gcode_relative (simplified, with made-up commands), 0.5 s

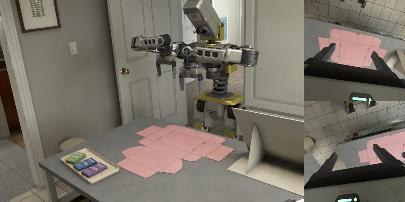R 314 -134 1131, 0 0 -100, 0 100 0, 110. L 389 106 1097, 0 0 -100, 0 100 0, 110. Base. Camera 1598 1080 1561, -65 -69 -31, -71 70 -9

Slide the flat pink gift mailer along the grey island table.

T1 G91 G1 X-0.9 Y-0.9 Z-0.1
T2 G91 G1 X0.3 Y-0.8 Z0.7
M100 (base) -0.1 0.1 1.7
